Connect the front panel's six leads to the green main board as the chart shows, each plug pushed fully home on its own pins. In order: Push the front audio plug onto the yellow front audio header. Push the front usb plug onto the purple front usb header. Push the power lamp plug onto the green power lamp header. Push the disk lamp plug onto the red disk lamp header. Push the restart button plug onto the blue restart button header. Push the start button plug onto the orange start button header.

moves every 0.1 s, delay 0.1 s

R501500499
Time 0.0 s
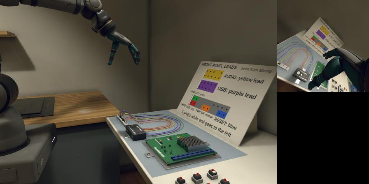C512 R486512448500600500599500517081t513490603i518589604m503590605e395463398

Rm500499500
Ri498500500m500484499
Ri496500500m500463488
Ri496500500m501454468
Ri497500500m502466463
hold
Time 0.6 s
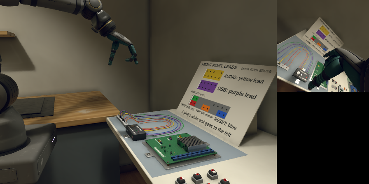C512 R486512448500600500599500517064t513490603i514589604m504544583e395463398

hold
Rm500499494
hold
B499497506
B497491521
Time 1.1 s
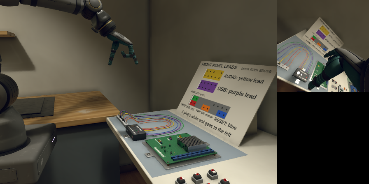C512 R486512448500600500599500517061t513489603i513589604m505536563e395463398

B495484538
B494480549
B494479550
B496483541
B498490524
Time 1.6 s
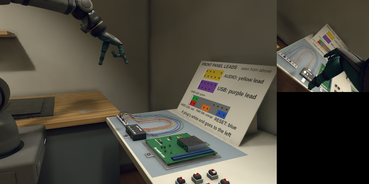C512 R474512453500600500595500533061t513489603i513589604m505536563e393463389

hold
hold
hold
hold
R501501501
R502507511497501498500t500506501i500495501
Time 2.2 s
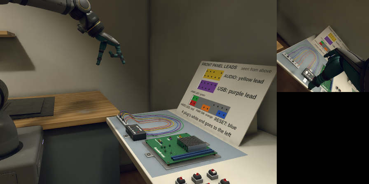C512 R474512454500600500594500534061t513489603i513589604m505536563e393463389

R503514522493503495500t500511501i500489501
R505520531490504493500t500513501i500487501
R505522535489504492500t500512500i500487500
R505523537489504492500t500512500i500487500
R505523537489504492500t500513500i500488500
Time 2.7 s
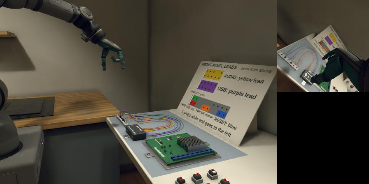C512 R476520466508599486595497530037t513505605i513572605m505536563e407465397

R505523536489504492500t500512500i500488500
R505523535490504492500t500510500i500488500
R504523534490504492500t500508500i500492500
R504521530491504493500t500509500i500495500
R503514519494502495500t500503499i500495499
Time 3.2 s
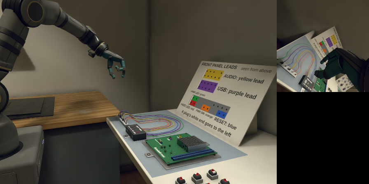C512 R478530482517593468597490524013t513521605i513555605m505536563e422475416

R502506508t501514496i502483495m500500498
Rt500502500i500499500m500500499
R501499499500500500500t500509498i501493498m500500499
Rt499496501i499508502m500500501
hold
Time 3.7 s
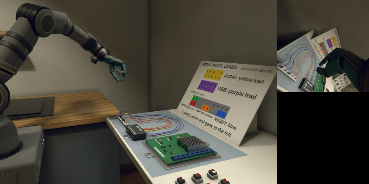C512 R479533485520591464597488523000t513531603i514546603m505536561e423478419

Rt500495502
R500504499t500498501e500504499
R500511499e500511499
R501520499e500519500
R501526499e500523500
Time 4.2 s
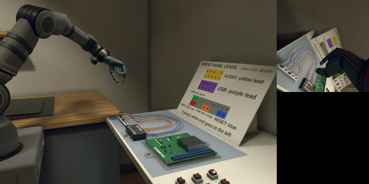C512 R479536485520591464597488523006t513526604i513553605m505536562e423481419

R501528499e500524500
R500526499e500524500
R500523499e500524500
R500523499e500524500
R501523499e500524500
